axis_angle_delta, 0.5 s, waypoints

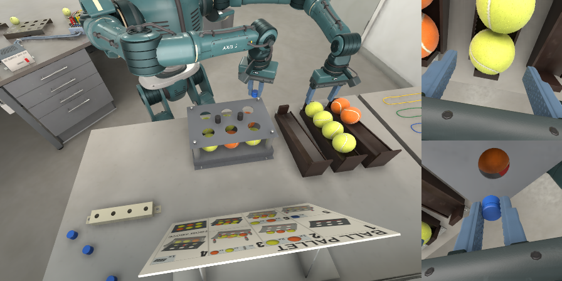R 401 120 174, -8 12 -99, -84 -54 1, 21. L 521 349 102, 0 0 -100, -45 -89 1, 79. Base. Camera 791 -307 626, -53 31 -79, 57 82 -6

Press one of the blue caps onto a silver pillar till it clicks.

right position: -0.8 3.4 -1.8; rotation: 0.82 -0.53 -0.21 0.4; gripper: 0.0
left position: 0.0 0.0 0.0
base: 0.0 0.0 0.0
